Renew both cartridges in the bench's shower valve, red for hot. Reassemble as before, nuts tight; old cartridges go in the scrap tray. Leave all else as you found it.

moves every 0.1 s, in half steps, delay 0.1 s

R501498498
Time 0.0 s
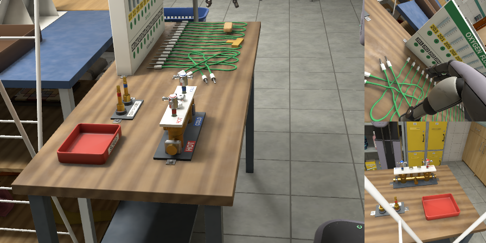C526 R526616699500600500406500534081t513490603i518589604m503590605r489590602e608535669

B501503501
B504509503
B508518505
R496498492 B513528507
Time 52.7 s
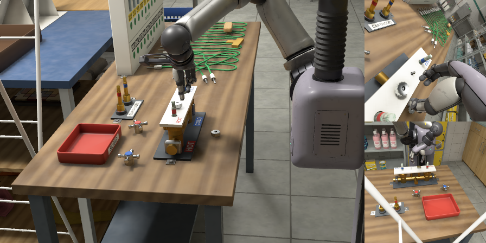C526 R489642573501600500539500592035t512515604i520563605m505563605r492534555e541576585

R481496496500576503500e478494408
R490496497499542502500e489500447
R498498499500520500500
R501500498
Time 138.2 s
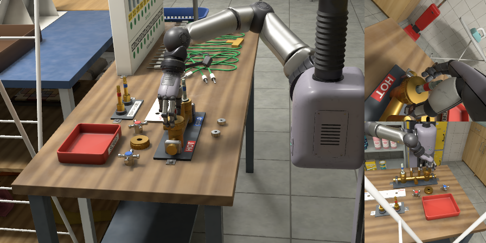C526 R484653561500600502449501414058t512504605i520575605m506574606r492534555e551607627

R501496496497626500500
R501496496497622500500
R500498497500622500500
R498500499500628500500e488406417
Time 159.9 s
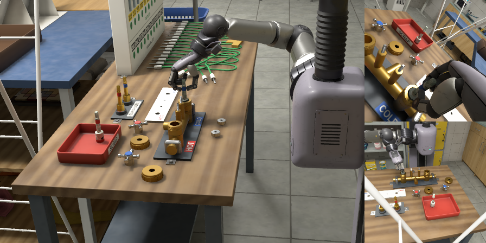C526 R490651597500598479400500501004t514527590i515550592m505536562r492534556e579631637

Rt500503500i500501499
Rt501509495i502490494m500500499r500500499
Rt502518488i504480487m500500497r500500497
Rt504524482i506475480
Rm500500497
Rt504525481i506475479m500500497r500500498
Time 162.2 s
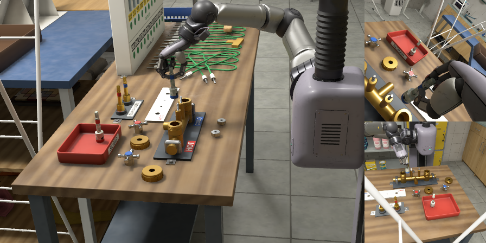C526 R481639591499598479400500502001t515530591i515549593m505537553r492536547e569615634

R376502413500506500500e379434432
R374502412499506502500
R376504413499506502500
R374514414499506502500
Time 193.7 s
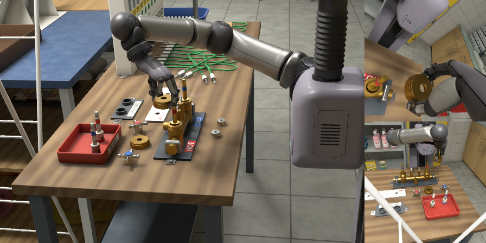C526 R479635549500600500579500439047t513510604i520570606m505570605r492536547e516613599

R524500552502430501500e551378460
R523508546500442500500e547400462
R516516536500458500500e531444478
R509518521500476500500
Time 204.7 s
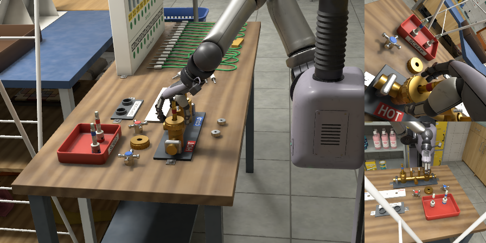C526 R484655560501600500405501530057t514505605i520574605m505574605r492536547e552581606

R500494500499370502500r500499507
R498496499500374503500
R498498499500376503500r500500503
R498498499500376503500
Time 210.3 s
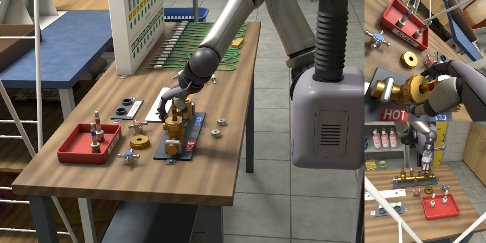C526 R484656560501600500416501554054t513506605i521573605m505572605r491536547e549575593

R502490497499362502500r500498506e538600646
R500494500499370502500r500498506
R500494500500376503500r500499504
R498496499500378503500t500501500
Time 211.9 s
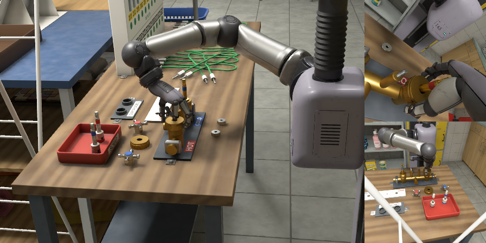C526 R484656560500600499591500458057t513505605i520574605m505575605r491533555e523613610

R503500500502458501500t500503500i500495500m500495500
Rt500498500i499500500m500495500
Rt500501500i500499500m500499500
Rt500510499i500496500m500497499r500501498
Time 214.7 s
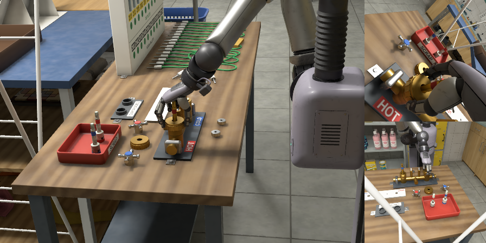C526 R484657560500600500403501524046t514510605i521568605m506569605r491536547e560570590

R500498500502646501500t501519497i498490499m500491499e412520454
R501498498502606501500t500508500i499496500m500497500
R501498498500552500500t499500500i500501500m500501500
R503494500500474500500t500499500i500503500m500503500e507506535
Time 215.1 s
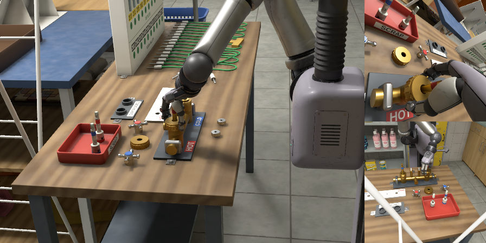C526 R483657560500600501445499584047t513509605i521568605m506569605r491536547e547573582

R503490500498412499500t501498500i500504500m500503500e530522605
R502486501498370499500t501497500i500504500m500504500e548540648
R500486500497354500500t499495500i500504500m500505500r500499503e556562659
R501488498499356502500t499497500m500502500r500499504e546590659
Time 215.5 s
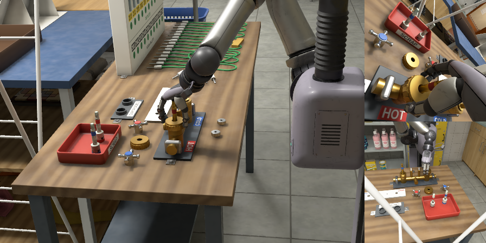C526 R484656561501600500412501548054t514506605i521573605m506573605r491536547e550575595

R501490496500364503500i499501500r500499505e535602636
R501494498500374503500r500499505
R498496499499378502500r500499504
R498498499500382500500t499501499
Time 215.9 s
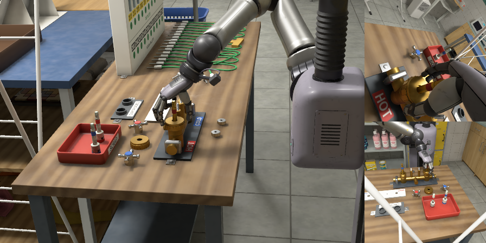C526 R484654560501600500404500471059t513503605i520574605m506574605r491534553e557591618

R498498499500380500500
R498500499500376503500r500500501
R500500500499368502500
R501500498499360502500
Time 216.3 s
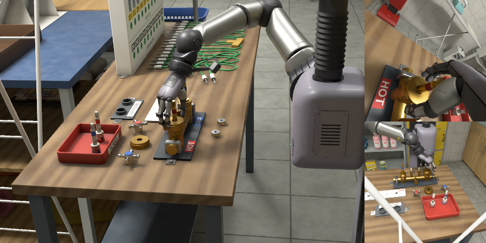C526 R484654561501600500446501416057t512504604i520574605m506574605r491534555e553605627

R500500497499352502500e406534467
R500502497497348500500
R500506497497346500500
R501508496498348499500
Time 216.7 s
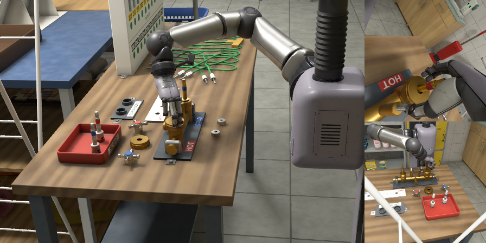C526 R484655561500600500528500404057t512505604i520574605m506574605r491534556e539611622

R502510494500348500500
R502512497500348500500
R501510498500374500500t500507500i500495500m499495500e451482425
R501506498500422500500e475474450
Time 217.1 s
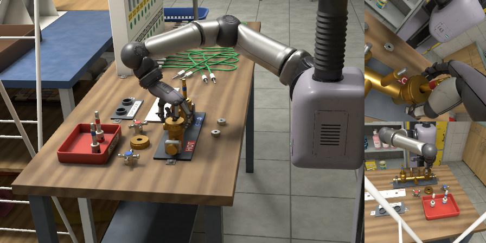C526 R484657560500600500593500462057t512505604i520574605m506574605r491534556e523612609

R501500498502466501500i500495500m500495500
R503498500t500501500i500499500m501500500
Rt500509500i500496500m500497500r500500499
Rt501519498i499492500m500492499r500500497
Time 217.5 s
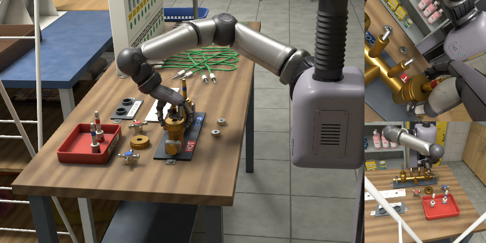C526 R484657560500600500599500485050t513508604i520571605m505571605r491534556e520609602

Rt502525496i499489499m500489498
Ri499489499
R503498500500526500500t502524495i499488498m500488497r500500498
R503500500500572500500r500500498
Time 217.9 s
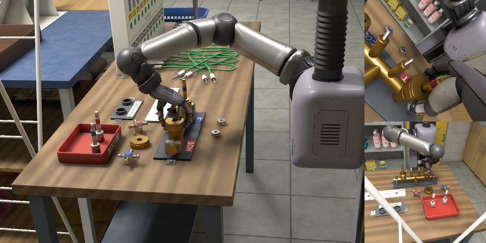C526 R483657560500600500599500485047t512511604i520570605m505570605r491534553e520609602

R503500500500616500500r500500498
R503498500500640500500i499489499m500489498r500500498
R501498498500646500500
R501498498500648500500r500501498
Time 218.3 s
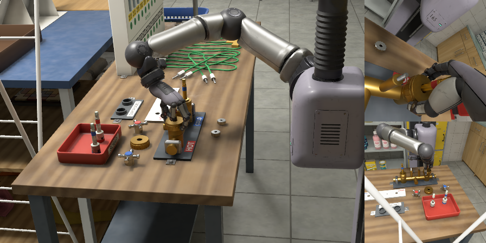C526 R484657561500600501570501429046t511510604i520569605m505569605r491534550e526608610

R501500498500648500500
R501500498497648500500e605480556
R501500498499648502500t504524496r500501498
R501500498499648502500
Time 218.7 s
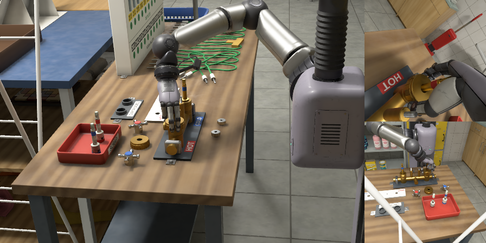C526 R484657561500600501480501402046t511511604i520570605m505570605r491535548e547603623

R501500496499642502500
R501500496499630502500
R501498496499618502500
R501498498500600500500e536374348
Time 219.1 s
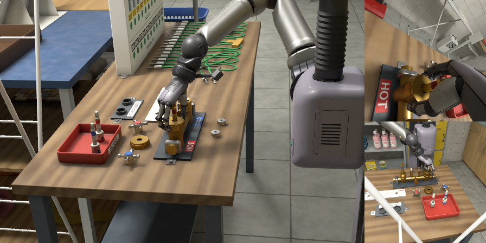C526 R484657560500600500421500439046t511510605i520569605m505569605r491535547e557589617

R500500500500584500500e520426391
R500500500500570500500t506525495r500501500e505468442
R500498500502564501500e498482459
R501498498502562501500e493482455
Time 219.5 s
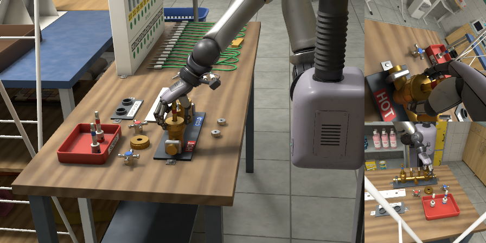C526 R484657561501600500401500483046t513511605i520569605m505570605r491536547e561573597

R500498497502568501500e487482449
R500500497499572502500e478490459
R500500497499576502500e466500475
R498500499499578502500e456510493
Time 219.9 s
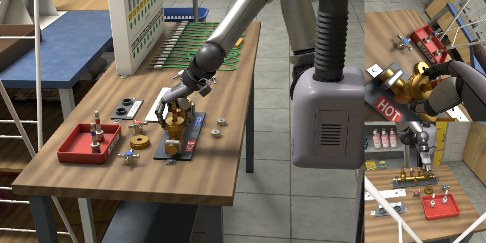C526 R484657560500600500403500523046t513511605i520570605m506570605r491536547e559570590

R498498499500578500500e447518499
R498498499500578500500e440524501
R498498499500578500500e441520490
R498498499500580500500
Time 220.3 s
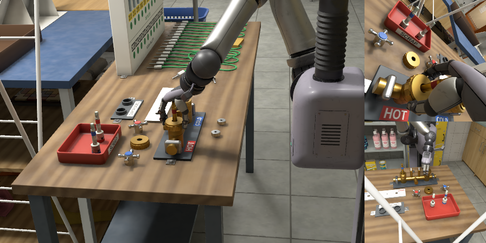C526 R484657560500600500423500563046t512511605i521569605m506570605r491536547e551573589

R498498499500580500500
R498498499500574500500e466504448
R498500499500550500500
R500498500500526500500t511524495i497488499m499489498
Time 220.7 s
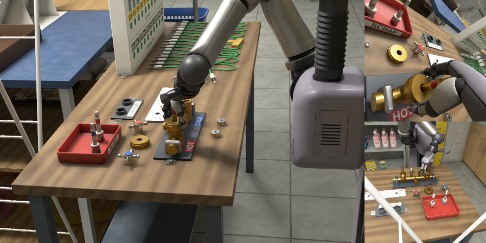C526 R484657560500600500457500590045t507511604i521569605m506569605r491536547e544574582

Rt514524495
hold
hold
Rt511517497i498492499m499492498
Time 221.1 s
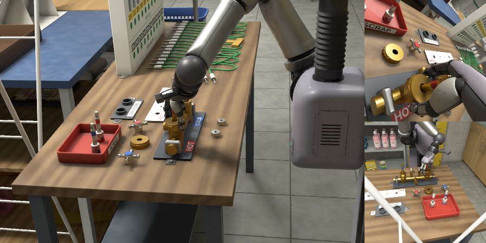C526 R484657560499600500462500593045t507511604i521569606m506569605r491536547e542574581

Rt503505500i499497500m500498500
R498488499t499499500i500501500m500501500
R498472499t500498500i500503500m500503500
R498442499t500498500i500504500m500504500
R501418498t501496500i500505500m500505500e530488517
R501400498t503493500i499504500m500505500r500499504e527496532
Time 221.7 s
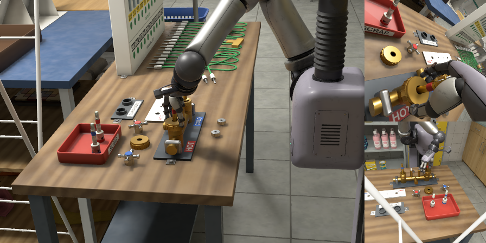C526 R484653561500600500463500593051t506508604i521572606m506572605r491536547e544573581

R501398498501498498500t505495500i499503500m500503500r500497505e517504542
R497416500501488498500t505496500i499502500m500502500r500498506e511508543
R489438502501472498500r500499504e505516551
R478466504500438500500m499501500r500500503e505528572
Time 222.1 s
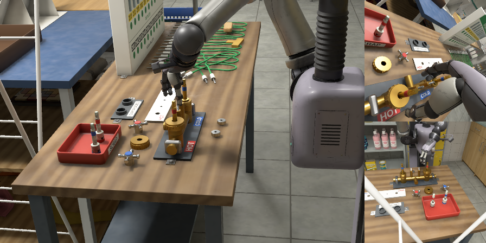C526 R484637561500600500462500592061t511502604i520576606m506576605r491534552e548573587

R465484507500406500500r500500502e508540595
R457496511500380500500e513554608
R452500512499368502500r500500501e514568611
R450508511499362502500e506582608
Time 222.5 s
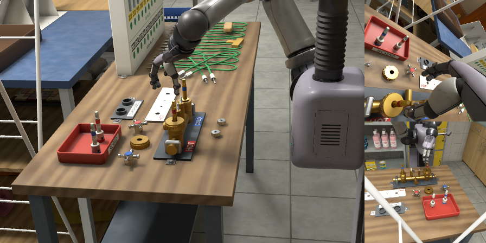C526 R479633562501600500424500565063t512501604i520576606m505577605r491534555e549579601

R450518511499360502500
R449542513500362500500
R449564513500364503500
R450586511500368503500
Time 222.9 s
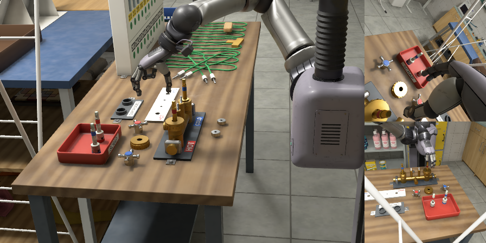C526 R470636564501600499401501489063t512501604i520576606m505577605r491534555e549593618

R452598512500372503500
R457604511499382502500
R463604508499396502500
R475588504498424503500e443570486
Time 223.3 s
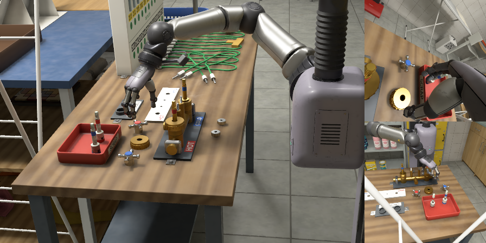C526 R462651566501600500435501424063t512501604i520576606m505577605r491534555e539609622

R487566501500454503500
R496538499
R501516498
hold
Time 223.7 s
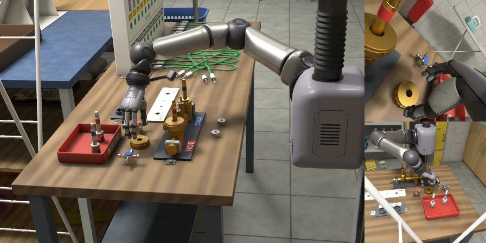C526 R458664567500600500464500407063t512501604i520576606m505577605r491534555e531619620

R501500498500500500500
R501498498
hold
R501498498500490500500
R501498498500478500500
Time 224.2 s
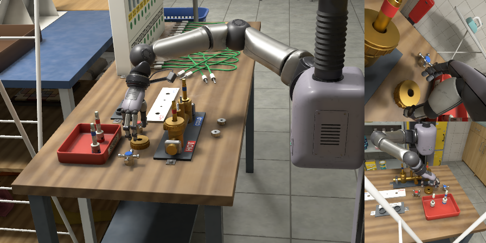C526 R458665567500600500465500406063t512501604i520576606m505577605r491534555e531619620

R501498498500450500500
R501498498500422500500
R501498498500400500500
R501498498500388500500
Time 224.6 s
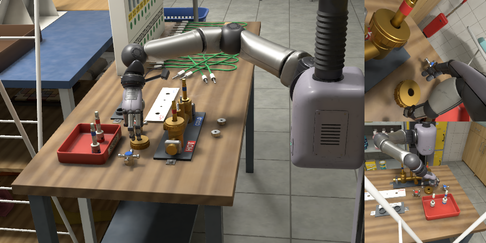C526 R458665567500600500496500400063t512501604i520576606m505577605r491534555e527621617

R502500497500398500500e432522419
R502506497500418500500
R502520497500448500500
R503536500500472500500
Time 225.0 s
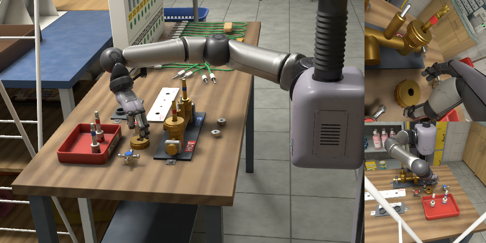C526 R458665567500600500550500413063t512501604i520576606m505577605r491534555e516624604

R503542500
R503538500t501503501m500498500
R501524498t501512501i500491500m500490500
Ri500489500m500488500
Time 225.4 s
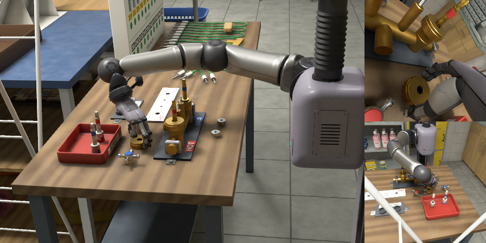C526 R459673567501600500557499418057t513505605i520575606m505574605r491534555e514627601

Rt500506500i500494500m500497500
Ri499502500m500500499
Rt500510499i499499500m500498499r500500498
Rt501516498i499495500m500493499
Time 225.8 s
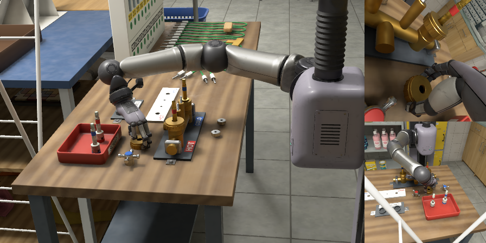C526 R459673567501600500557499418050t513508605i520571606m505571605r491534555e514628601

Rt501514498m500493499r500500497
Rt501516498i499490499m500489499
Rm500488498r500500498
Rr500500498
Rt500517497m500490498r500500498
hold
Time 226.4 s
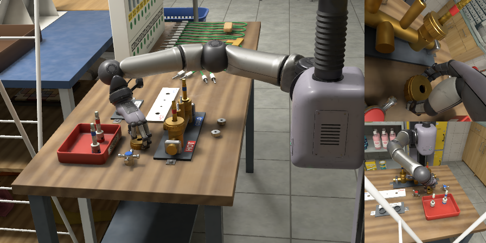C526 R459673567501600500557499418047t513510605i520570605m505569605r491534551e514628601

R501492498r500501498
R501480498
R501458498
R502434497i500492499r500501498
R508410503502508501500
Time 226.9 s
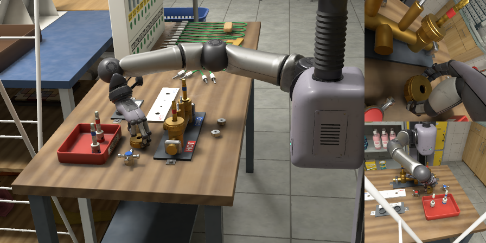C526 R458671567501600500557499418047t513510604i520569605m505569605r491535549e514626601

R518396513500520500500
R537390531500542500500
R555388550500562500500
R576392569500586500500e624462619
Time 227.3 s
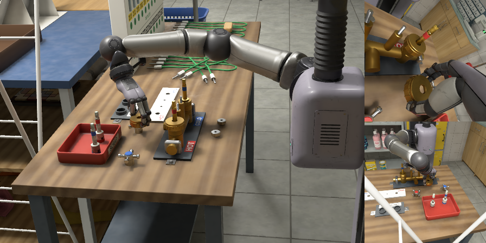C526 R461655569500600500548500412047t513510604i520569605m505569605r491536547e518619605

R592398584500604500500e655476624
R601418590500616500500e671498616
R602440588500618500500
R592468578498606499500
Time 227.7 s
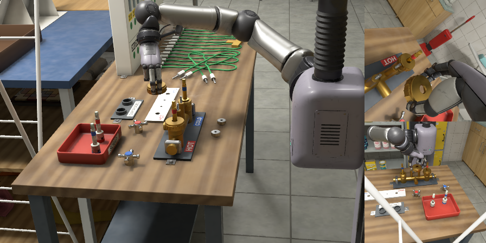C526 R475638583500600501494501400047t513510604i520569605m505569605r491536547e541613625

R576490565498588499500
R553508546498562499500
R532518528498538499500
R515518513500520500500
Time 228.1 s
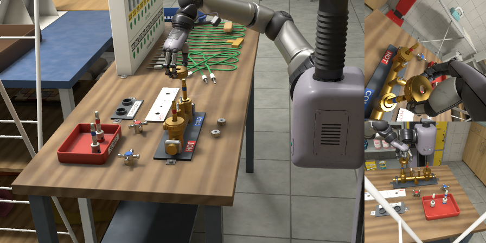C526 R489634595500600500442500419046t513510604i521569605m505569605r491536547e565619635

hold
hold
hold
hold
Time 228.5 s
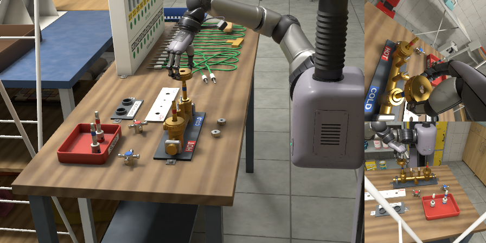C526 R490637597500600500435500424046t513510604i521569605m505569605r491536547e569622636

hold
hold
R500498497
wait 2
R501500498
R502506497
R502518497t502518498r500501500
R502530497
R501536498
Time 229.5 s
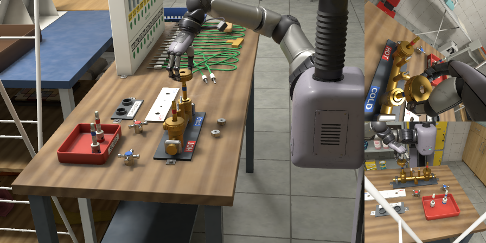C526 R491638597500600500435500424046t513510604i521569605m505569605r491536547e569622636

R501538498
R500534497
R500534497
R500538497
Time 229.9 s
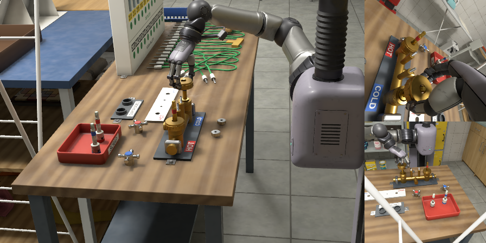C526 R491645597500600500435500424046t513510605i521569605m505569605r491537547e571625637

R500544497
R500544497
R498536499
R498526499
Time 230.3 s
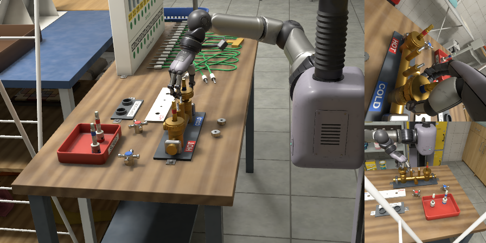C526 R490652597500600500435500424046t513510605i521569605m505569605r491537547e572627637

R498518499
Rt500517497
R501510498
hold
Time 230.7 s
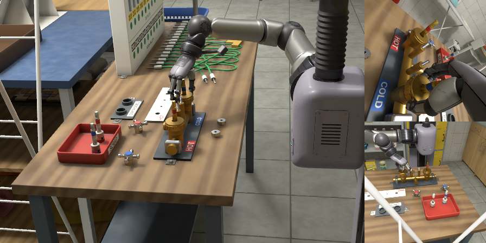C526 R490655597499600500435500424046t513510605i521569605m505569605r491537547e572628637

hold
hold
R500486500
R500468500
